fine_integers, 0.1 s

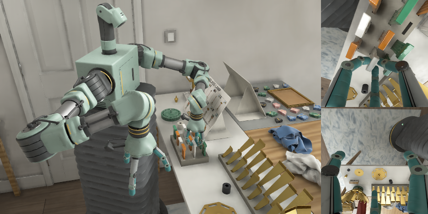R 336 -452 372, 0 0 -100, 0 100 0, 142, tips 0 -82 147, 71 41 147, -71 41 147. L 407 83 118, 0 0 -100, 1 100 0, 14, tips 0 14 145, 16 -9 147, -11 -4 144. Base. Camera 603 -1059 969, -27 83 -49, 95 30 -3
33646,-45218,37151,43,31400,39,14210,0,-8185,14667,7071,4080,14674,-7072,4082,14673,40749,8291,11767,159,31414,47,1396,0,1426,14480,1614,-935,14668,-1118,-443,14385,0,0,0

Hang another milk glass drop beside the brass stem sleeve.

33627,-45233,37157,43,31397,42,14210,0,-8180,14669,7068,4078,14675,-7068,4079,14675,40761,8227,17438,155,31409,56,54,0,748,14141,160,139,13844,-318,-643,14185,2,0,-2
